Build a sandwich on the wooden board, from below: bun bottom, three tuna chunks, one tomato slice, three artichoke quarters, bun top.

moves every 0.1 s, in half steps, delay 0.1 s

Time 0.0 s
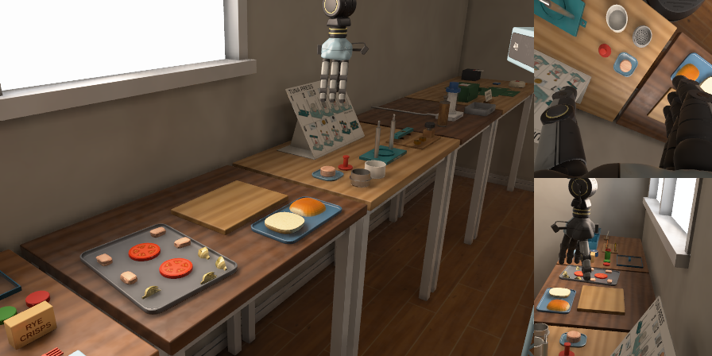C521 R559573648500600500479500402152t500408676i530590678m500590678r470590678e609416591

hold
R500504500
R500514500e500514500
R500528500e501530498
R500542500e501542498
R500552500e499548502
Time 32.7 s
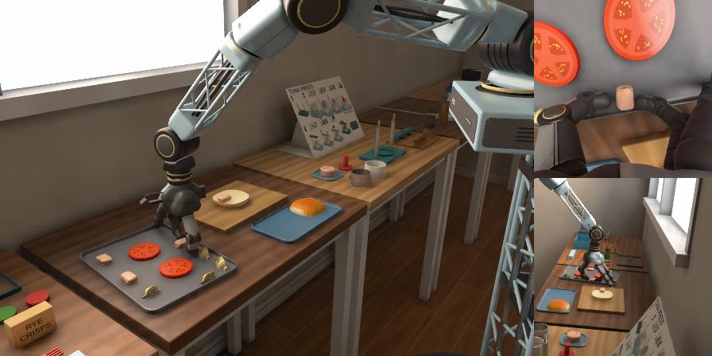C521 R449647516500600500450500586029t500473658i530625657m500525660r470624657e523496483

Rt500509500m500490500
Rt500504500m500499500
Rt500498498i500498501m500496498r500498502
Rt500499498i500495504m500494497r500493506
Ri500493506
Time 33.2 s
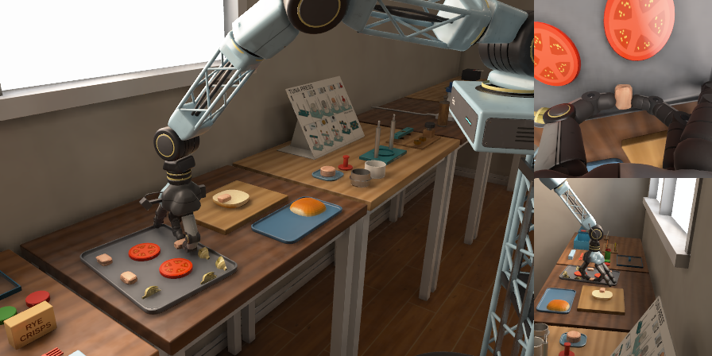C521 R448647516500600500450500586023t500475658i530623658m500522660r470623659e523496483

Ri500492506r500492506
Rr500493505
Ri500492506r500493505
Ri500493505r500493505
R501498498
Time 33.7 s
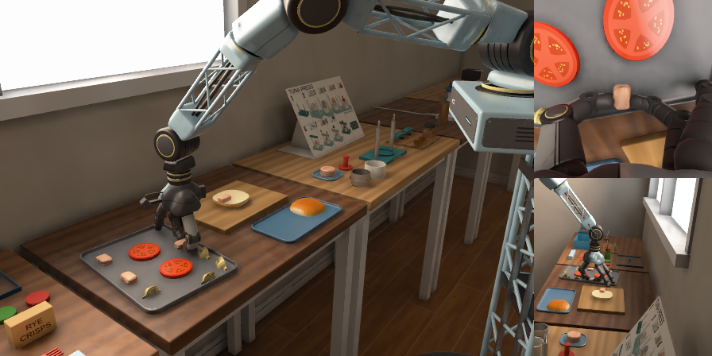C521 R448647517500600500450500586022t500474658i530617663m500520660r470612667e523495483

R503492499i500492505
R503472503i500493505
R507450511498504499500e510462497
R521428542500514500500i500497502
R538420571500526500500
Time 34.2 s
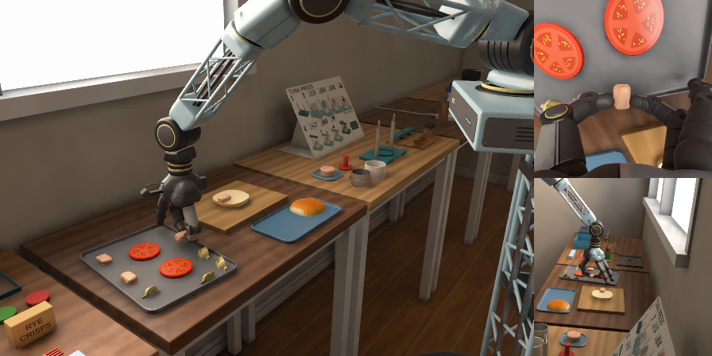C521 R451637520500600500453500588022t500474658i530609669m500520660r470609669e525487483

R553432605500538500500r500499500
R564454622498544499500e506450547
R567476629499546497500e499470555
R567490629499546497500e495482560
R568504632501548498500
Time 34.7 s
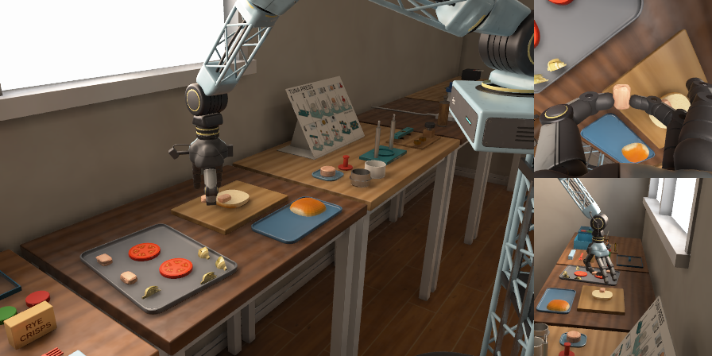C521 R467626550499600499490501600022t500474658i530608669m500520660r470607669e527474496

R570516628501546498500
R560532610501540498500
R546544589500532500500
R527548555502520501500e484538537
R513544524502510501500
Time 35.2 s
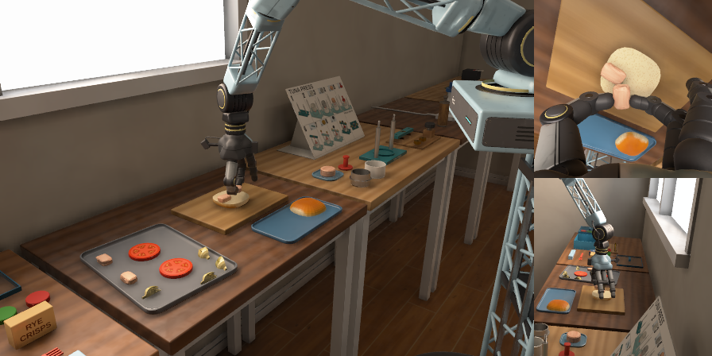C521 R481635576500600499523501597022t500474658i530608669m500520660r470608669e523479513

R503530503
R500514500
R500504500
hold
hold
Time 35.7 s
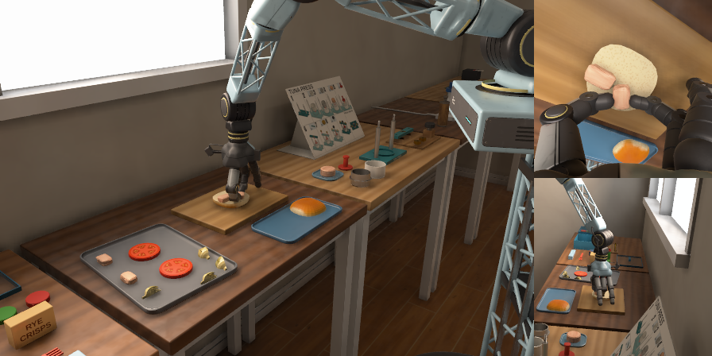C521 R481639577499600500525500597022t500474658i530608669m500520660r470608669e522482513

hold
Rm500496499
R500500500499500497500t500500499i500504497m500499499r500505497
Rt500496500i500511493m500506500r500511493
Rt500494500i500516489m500510500r500516489
R502496501t500494500i500513490m500510500r500512490
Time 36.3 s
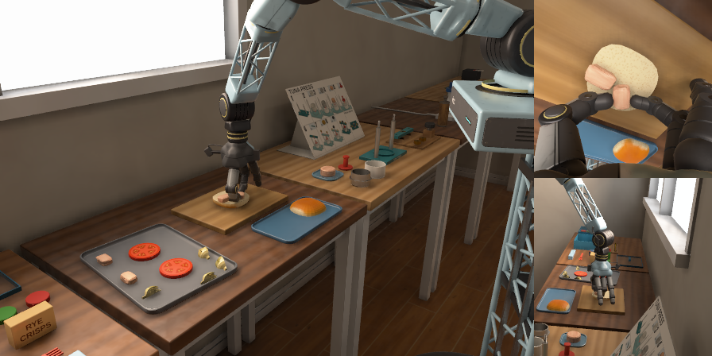C521 R481639577501600499525500597029t500472658i530618662m500524660r470618663e522483513

R500488500m500506500r500507494
R495468492500494500500t500498500
R487450476500482500500i500504497
R470442444500458500500
R452446412500434500500i500502498e519460447
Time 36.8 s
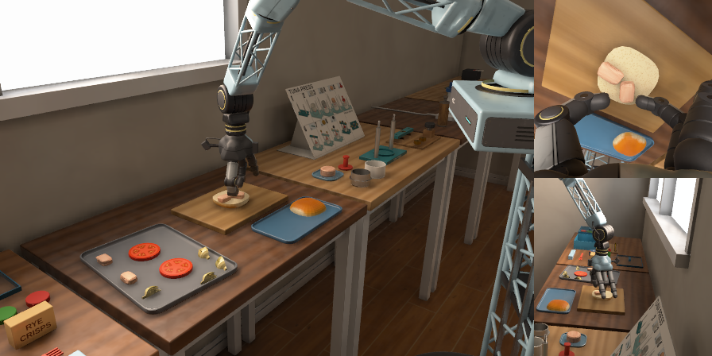C521 R478630571500600499510501600039t500468658i530624658m500530660r470625657e525475509

R437458387500418500500e518470440
R432470379500412500500
R430478378500410500500
R431484376500408500500
R431490374500408500500e504508461
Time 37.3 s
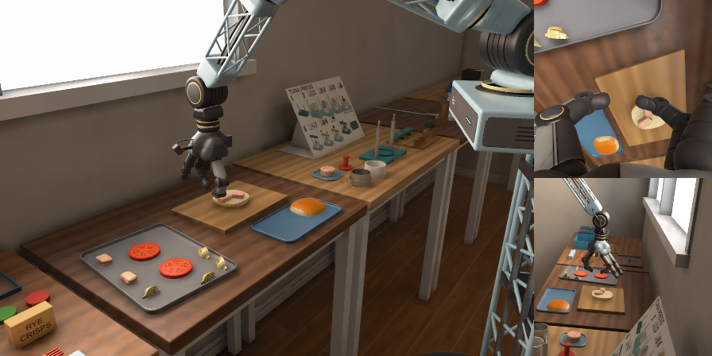C521 R460622540500600500435500576039t500468658i530625657m500530660r470625657e528470496

R431494374500408500500e501516464
R431500374500408500500e497524469
R431500376497410501500e493530474
R431504376497410501500
R431510376499410502500
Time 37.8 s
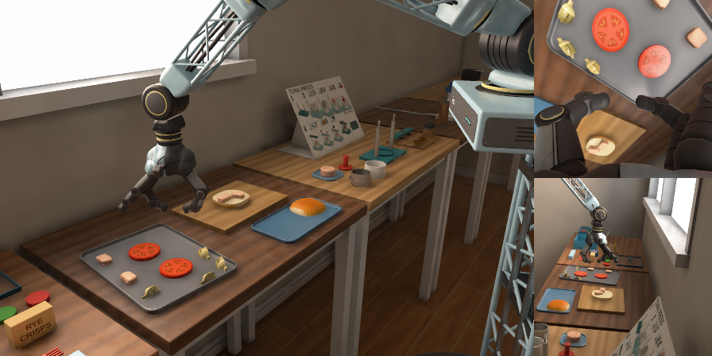C521 R442622507501600500400501501039t500468658i530625657m500530660r470625657e527478488

R432516379499410502500
R435522382497414501500
R445532401497428501500
R459540425499444502500
R477542458499468502500
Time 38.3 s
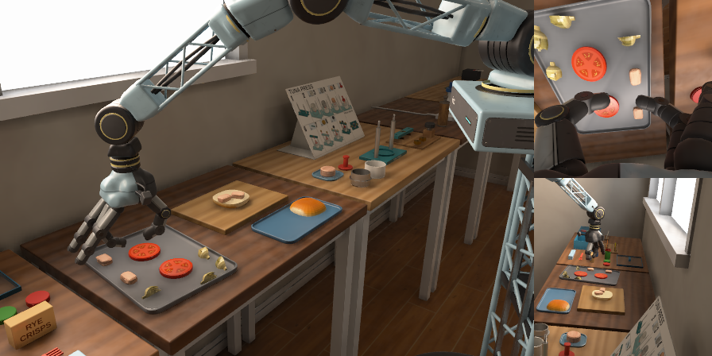C521 R426629479501600500424501435039t500468658i530625657m500530660r470625657e523497484

R489534483499488502500
R498520499497498501500
hold
hold
R500500500
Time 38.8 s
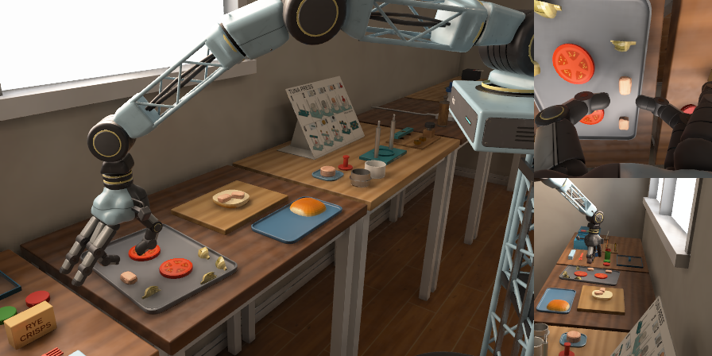C521 R425633477501600500428500430039t500468658i530625657m500530660r470625657e522502484

R500502500
R500512500502498501500
R499522502501496503500
R500532500
R499536502500498500500
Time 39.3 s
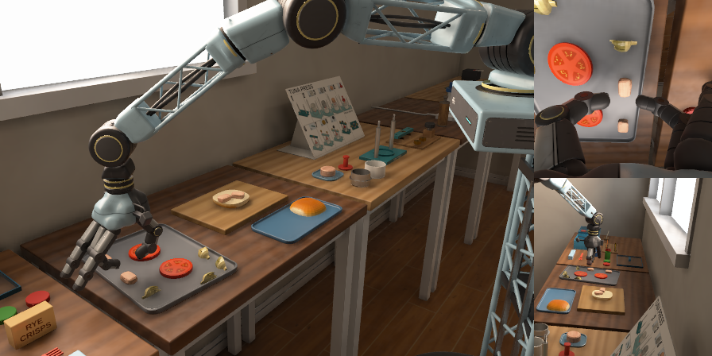C521 R424638477500600500429500429039t500468658i530625657m500530660r470625657e521505484

R499536502
R500534500e498532495
R500524500
R502518501
R504510506
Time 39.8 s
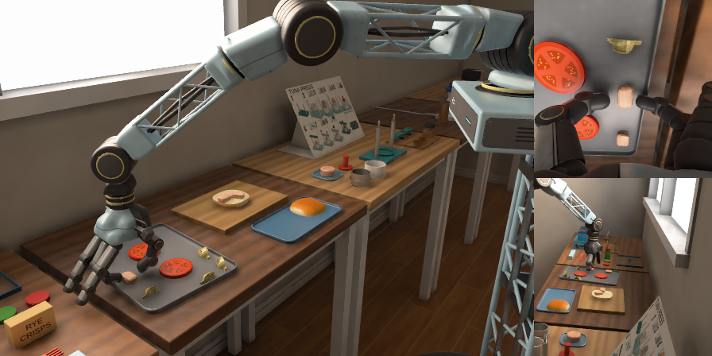C521 R424645477500600500430500429039t500468658i530625657m500530660r470625657e521512484

R510508512
R514504514
R514502514m500500501
R511502510
R509504510
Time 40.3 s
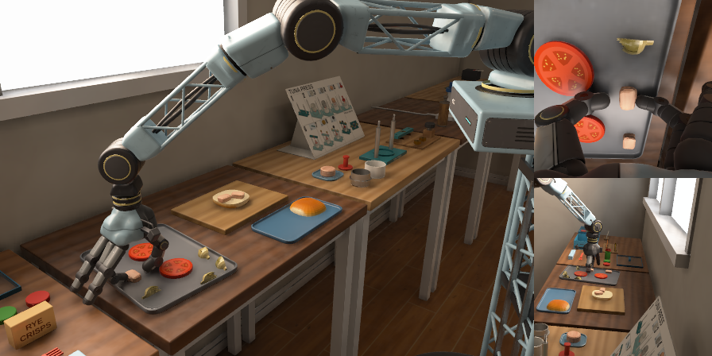C521 R427647480500600500430500429039t500468658i530625657m500530660r470625657e521509485

R501506503
R497506497
hold
R499504497m500502500
hold
Rm500503501
Rt500502500m500500501
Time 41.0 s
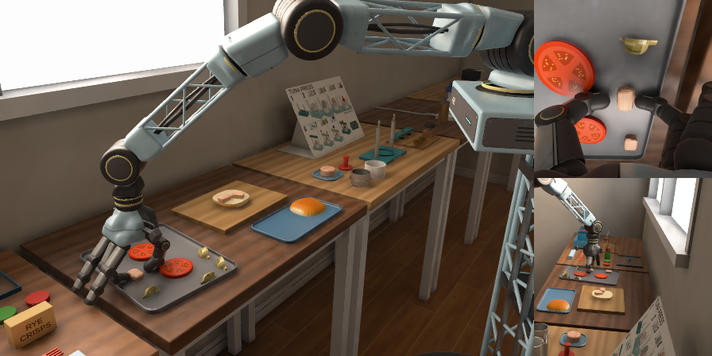C521 R427647480500600500430500429038t500468658i530625657m500529659r470625657e520509485

R501502498t500506500m500495501
R501500498t500509500m500492500
Rt500511500m500489500
Rt500510500m500489500
Rt500508500m500495500
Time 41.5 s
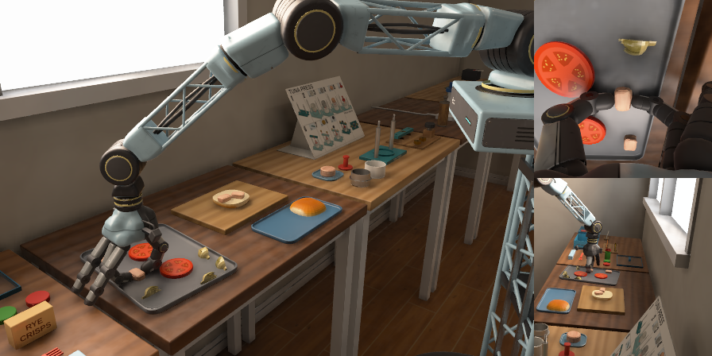C521 R427647480500600500430500429021t500477658i530625657m500521661r470625657e521509485

Rt500497499i500499501m500497498r500499501
Rt500499498i500494505m500494497r500494505
Ri500493506m500493497r500493506
Rt500502499i500492506r500492506
Ri500492506r500492506
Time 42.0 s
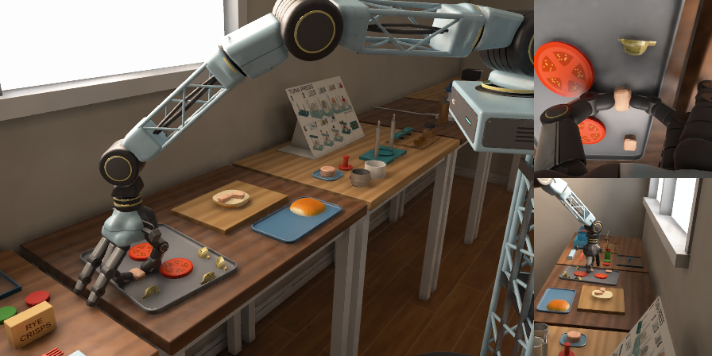C521 R427647480500600500430500429021t500475658i530618662m500520660r470618662e521509485

Ri500493505r500492505
Ri500493505r500493505
hold
R499498502r500497502
R499492502
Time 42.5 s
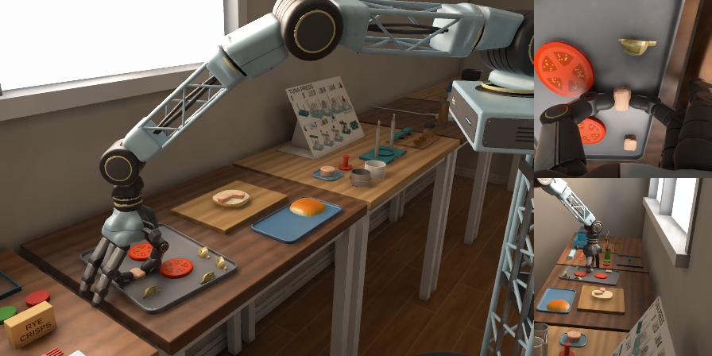C521 R427647480500600500430500429021t500475658i530610668m500519660r470609669e521509485

R500472504i500498501
R507448511
R519426541500504500500
R532420576500510500500
R544430606500514500500
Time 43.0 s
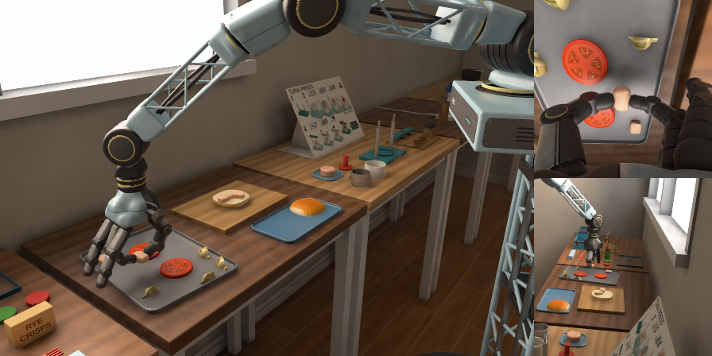C521 R431633488499600500427499431021t500475658i530608670m500519660r470608669e523492488

R553450622499516497500e515412550
R558466630501516498500
R558476632501516498500
R559484635501516498500
R558488637501518498500
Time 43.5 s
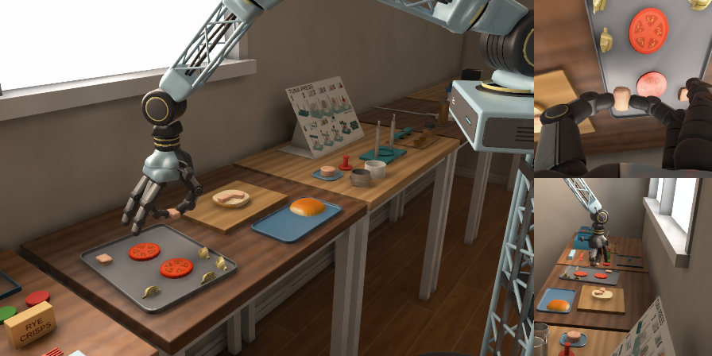C521 R446624522499600500418499442021t500475658i530608669m500519660r470608669e526473504

R557494634501518498500e509470567
R558500632501516498500e509478569
R560506633501516498500e509484574
R559510635500516500500e507490579
R557518634500516500500
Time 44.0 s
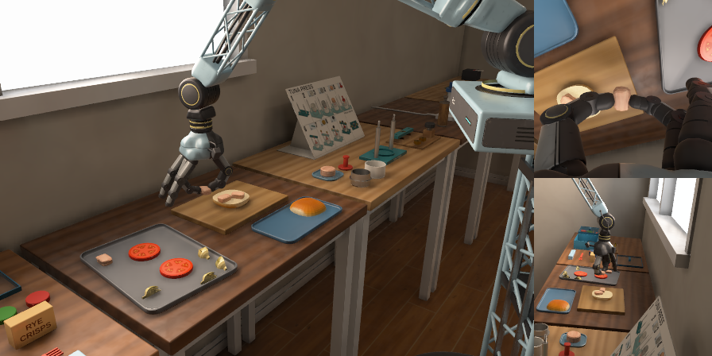C521 R462625557500600500410500456021t500475658i530608669m500519660r470608669e529467524

R555526629501516498500
R551540610501514498500
R540550587500512500500
R523550553
R509544522
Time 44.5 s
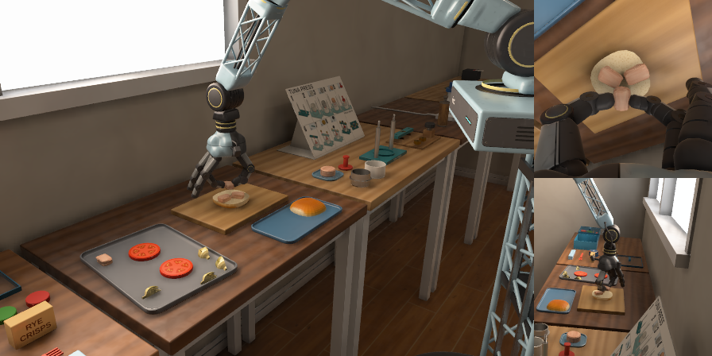C521 R473635583500600499406500466021t500475658i530608670m500519660r470608669e529473543

R503530503502500501500
R500514500
hold
hold
R500500500
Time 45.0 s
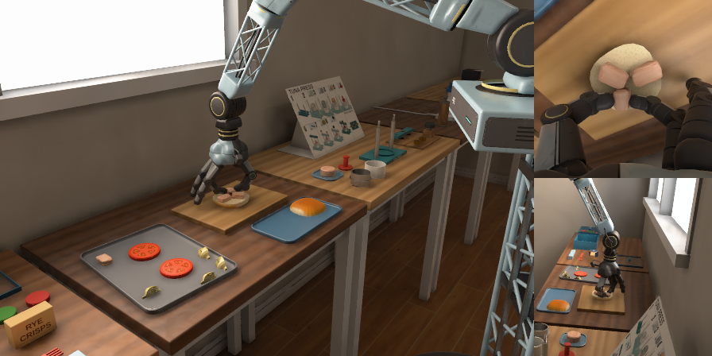C521 R473639584500600500406500466021t500475658i530608670m500519660r470608669e528476544

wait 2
Rt500500499i500504497m500499499r500504498
Rt500496500i500512492m500506500r500511492
Rt500493500i500516488m500510500r500514489
Rm500510500r500513490
Ri500507494r500508494
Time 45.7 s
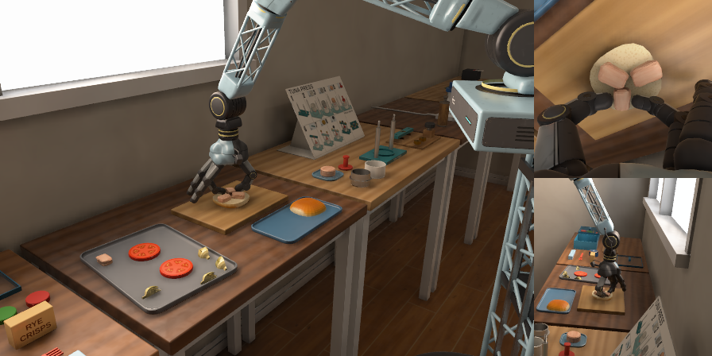C521 R473639584500600500406500466034t500470658i530622659m500527660r470621659e528476544

hold
Rm500501500
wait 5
R500496500
R500490500
R500480500e503488491
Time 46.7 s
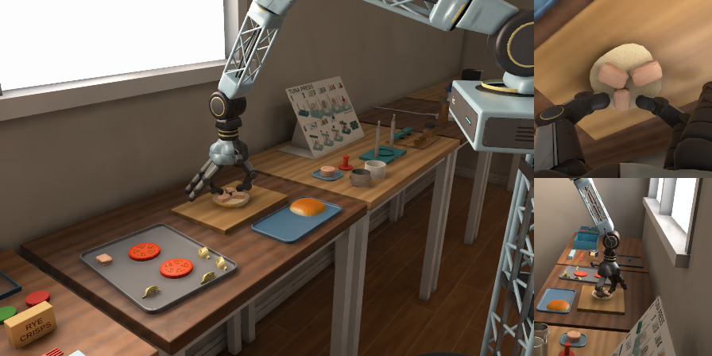C521 R473639584500600500406500466039t500468658i530625657m500530660r470625657e528475544

R500472500e504482489
R500468500
R500470500
R502478501
R500486500
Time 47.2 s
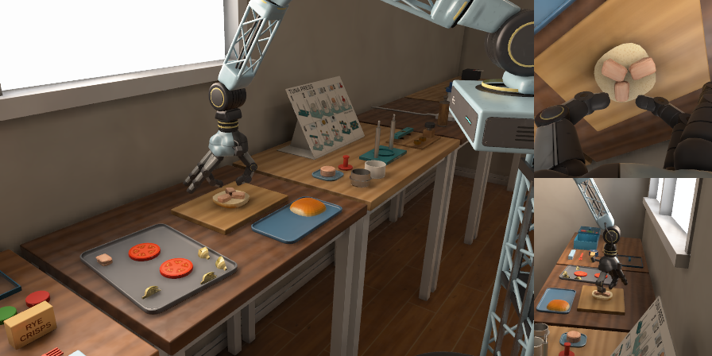C521 R473632584499600500406500466039t500468658i530625657m500530660r470625657e530470542

hold
R500498500
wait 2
Rt500496502m500504502
Rt500477511i500498501m500524511r500498501
Rt500446511i500497501m500556512r500497501
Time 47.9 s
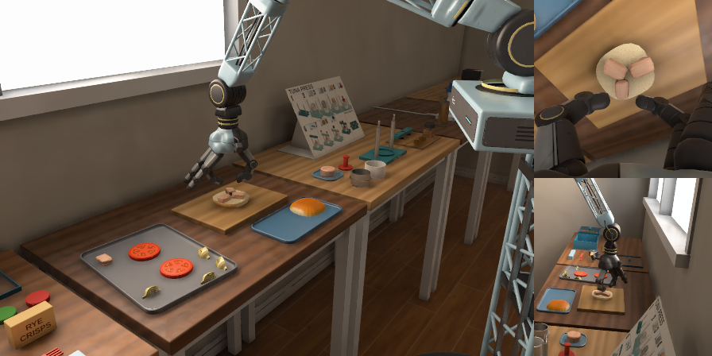C521 R473630584500600500406500466043t500466659i530625657m500532661r470625657e530469542

Rt500424499m500570503r500496502
Rt500436490i500496502m500560492r500497501
Rt500459486m500534489
Rm500517491
Rt500491494m500509494r500499500
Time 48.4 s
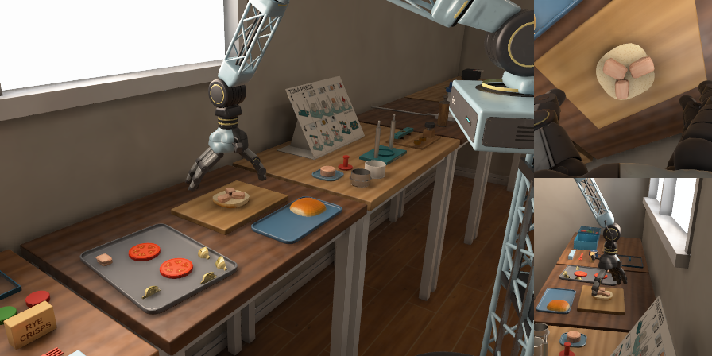C521 R473630584500600500406500466152t500387661i530619660m500611664r470619660e530469542

Rt500495496
Rt500504505i500496504m500496504r500496504
Ri500487509m500487509r500489508
Rm500487508r500487508
Rt500503503i500487508m500486508r500487508
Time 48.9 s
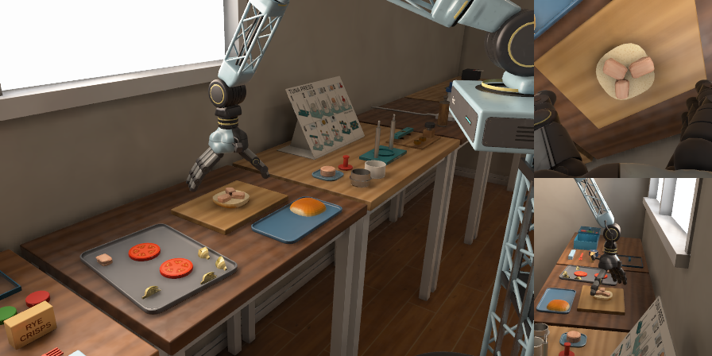C521 R473630584500600500406500466152t500385661i530612665m500609667r470612665e530469542

Ri500486507m500486507r500486507
Ri500486507m500486507r500486507
Ri500486506m500486506r500486506
Ri500486505m500485505r500486505
Ri500485505m500485505r500485505
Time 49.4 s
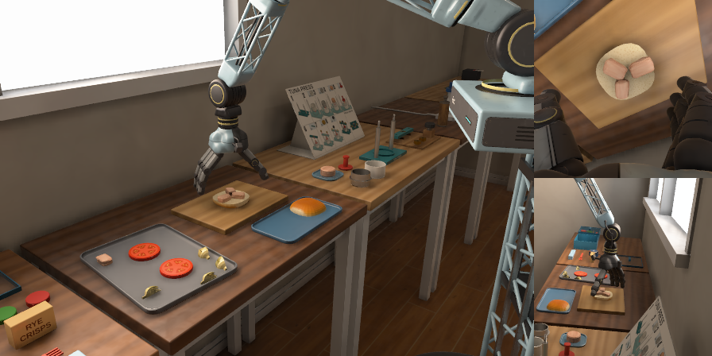C521 R473630584500600500406500466152t500387663i530592676m500589676r470592675e530469542

Ri500485504m500485504r500485504
Ri500485504m500485503r500485504
Ri500485503m500485503r500485503
Ri500485502m500485502r500485502
R498492495500506500500i500485502m500485502r500485502
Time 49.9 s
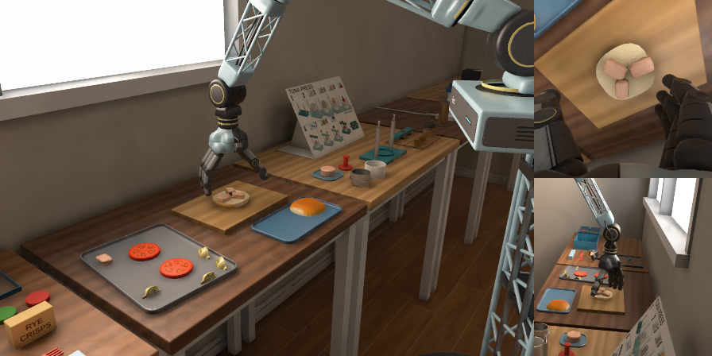C521 R473630584500600500406500466152t500387663i530569682m500567682r470569681e530469542

R492480486501514498500i500485501m500485501r500485501
R481474470499534497500i500485500m500485500r500485500
R469476446499560497500i500485500m500485500r500485500
R460484430500576496500t500501501i500485499m500485499r500485499
R458490425500580494500i500485499m500485499r500485499
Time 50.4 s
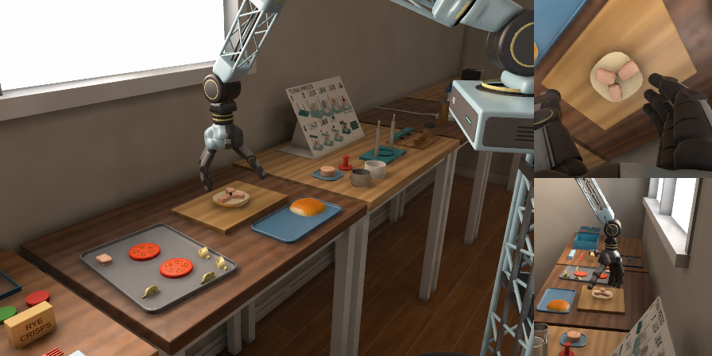C521 R468625575501600499400501499134t500387663i530547683m500544683r470547682e528469528

R457492426500582496500i500485498m500485498r500485498e481534408
R458496429500582496500t500500501i500486498m500486498r500486498
R457498426499582497500i500486497m500486497r500486497
R457500426497582497500t500498498i500486496m500486496r500486496
R458502429496582499500t500496497i500486496m500486496r500486496
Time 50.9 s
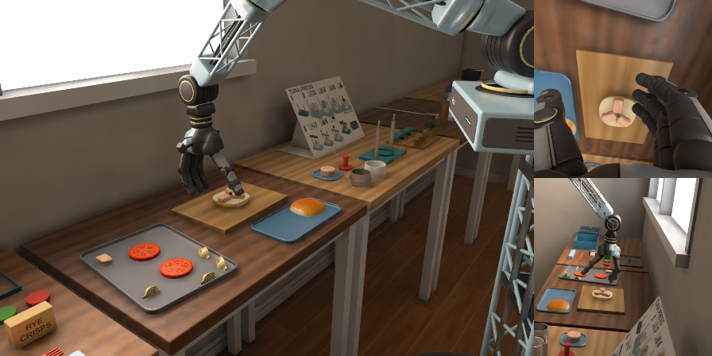C521 R457624556504600496426506568113t500387664i530525679m500523680r470525679e524478508

R458504429496582499500t500496497i500486495m500486495r500486495e495534438
R459506427496582499500i500487495m500487495r500487495e496538437
R459508427496582499500t500499499i500487494m500487494r500487494e498536442
R458508429496582500500i500487494m500488494r500487494e502528449
R460512430495580502500i500488493m500491494r500488493e503526452
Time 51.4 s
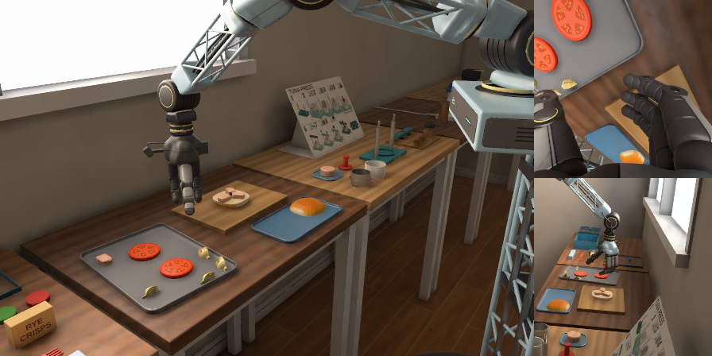C521 R446625537502600491493509599097t500383660i530505672m500502673r470505672e523488492

R462516429495580502500t500499499i500488493m500494495r500488493e503534446
R462526430495576502500t500498499i500488493m500496496r500489493e503536452
R465532438497570503500i500491493m500496496r500491493
R479538460497548501500i500494494m500497496r500494494
R488534481499522502500t500501500i500496495m500497496r500496495
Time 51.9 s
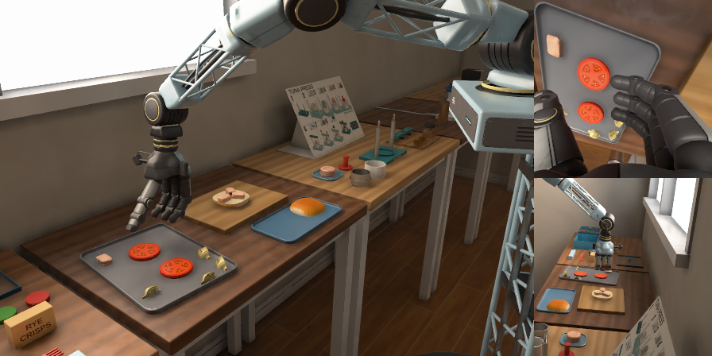C521 R435632519493599489557512581089t500381659i530488661m500493665r470488661e523497481

R498524495499506502500i500497495m500498497r500497495
R500508500t500499500i500497495r500497495
Rt500500501r500498495
Ri500498496r500498496
R501502503i500498496r500498496
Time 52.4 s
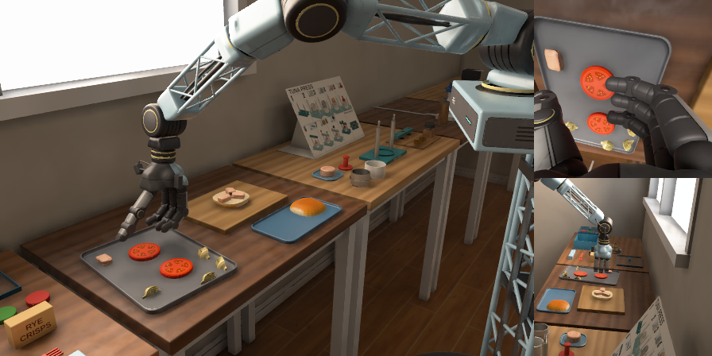C521 R435636518492599489561513578086t500382660i530484655m500491662r470484654e523499481

R503514503i500498496r500498496
R505530504i500499496r500498496
R505540504i500499496r500499497
R501538503
R500530500r500500499
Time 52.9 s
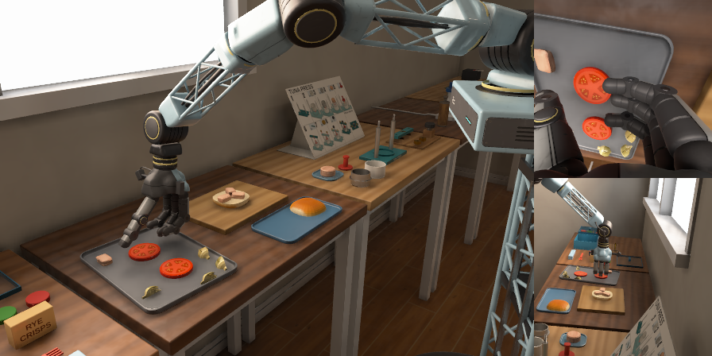C521 R435642519492599489561513578085t500383661i530482648m500491662r470481648e522504483

R500524500
R500518500
R500514500
hold
hold
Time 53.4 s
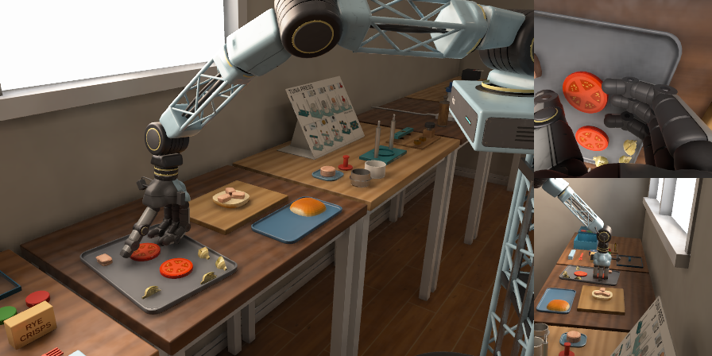C521 R435647519492599489561513578084t500383661i530481647m500490661r470481648e521507484

Rm500502502
Rm500503503
Rt500498498
Rm500504503
hold
Rt500500501m500505503
Rt500502502
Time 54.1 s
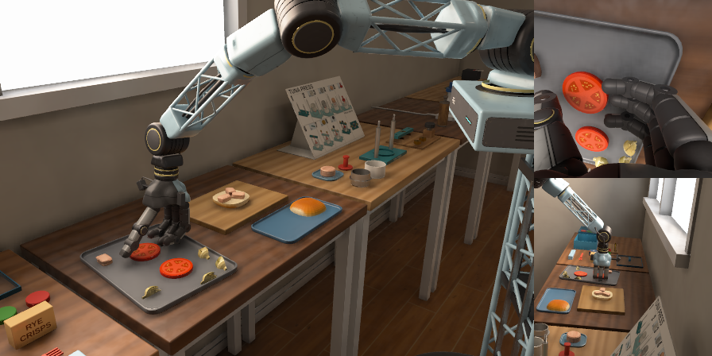C521 R435647519492599489561513578086t500381659i530481647m500491661r470481648e521507484

Rt500501501
Rt500499500m500504503
Rt500510508m500503503
Rt500511508
Rm500502502
Rt500504503
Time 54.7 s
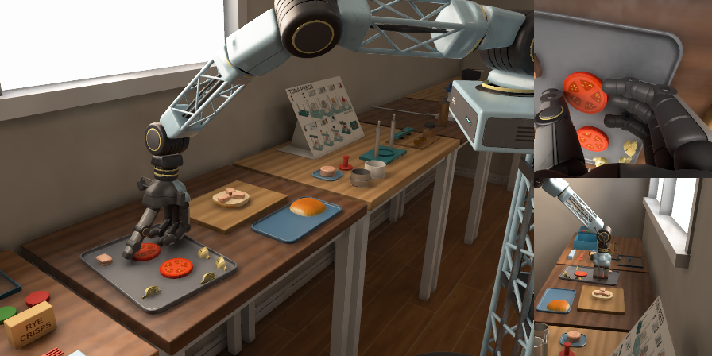C521 R435647519492599489561513578077t500391667i530481647m500491661r470481648e521507484

Rt500504503
Rt500505503m500502502
Rt500503502
Rm500501502
Rt500502501
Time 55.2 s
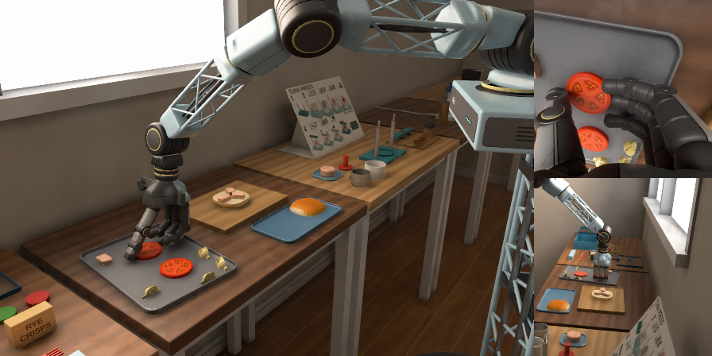C521 R435647519492599489561514578073t500395669i530481647m500490661r470481648e521506484

Rt500501501
Rm500502502
hold
Rt500499499m500503502
Rm500504502
R500502500503502499500t500501500
R500500500503502497500t500503502m500504503
R500496500505500498500t500505503
